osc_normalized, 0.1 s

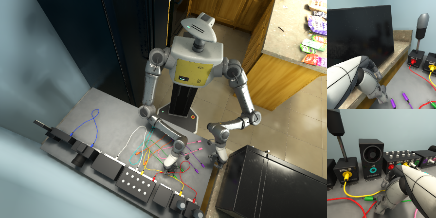R 693 -4 51, 39 31 -87, 62 -78 0, 13, tips 16 30 122, 18 72 124, 7 47 80, -11 43 72. L 600 240 164, 26 -26 -93, -71 -71 0, 10, tips 17 -32 122, 18 -70 123, 7 -47 80, -11 -43 71. Base. Camera 843 -85 1229, -47 -5 -88, -18 98 4

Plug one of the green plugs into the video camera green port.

[0.018, 0.029, -0.011, 0.002, 0.001, -0.180, 0.74, 0.000, 0.000, 0.000, 0.000, 0.000, 0.000, 0.000, 0.000, 0.000, 0.000, 0.000, 0.000, 0.001, 0.003, -0.001, 0.000, 0.000, 0.000, 0.81, 0.000, 0.000, 0.000, 0.000, 0.000, 0.000, 0.000, 0.000, 0.000, 0.000, 0.000, 0.000, 0.000, 0.000, 0.000]
